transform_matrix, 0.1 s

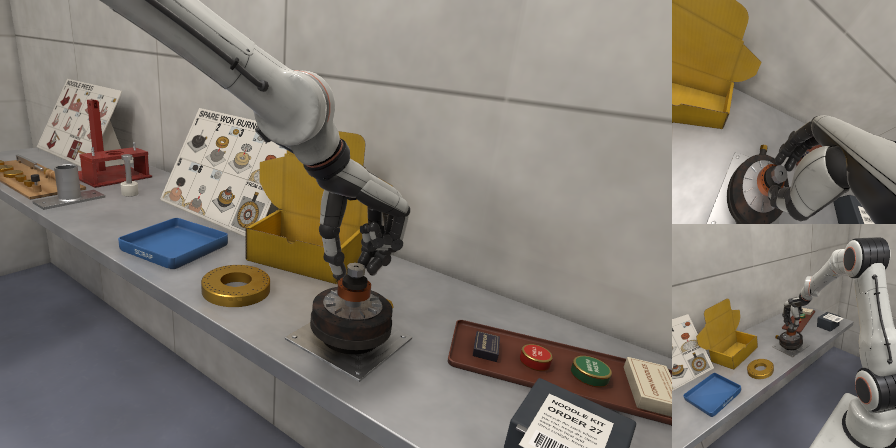R 617 -379 948, 1 0 -100, 92 -39 1, 36, tips 21 38 176, 34 95 178, 8 95 178, -14 57 94, -30 56 84. Camera -5 -717 1285, 80 49 -36, 54 -84 7
matrix: 0.388 0.922 0.011 0.617 0.922 -0.388 0.003 -0.379 0.007 0.009 -1.000 0.948; gripper: 0.036; thumb: 0.021 0.038 0.176; index: 0.034 0.095 0.178; middle: 0.008 0.095 0.178; ring: -0.014 0.057 0.094; little: -0.030 0.056 0.084

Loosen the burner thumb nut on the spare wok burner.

matrix: 0.505 0.863 0.006 0.618 0.863 -0.505 -0.006 -0.377 -0.002 0.008 -1.000 0.948; gripper: 0.037; index: 0.034 0.096 0.178; ring: -0.014 0.058 0.094; little: -0.030 0.055 0.085
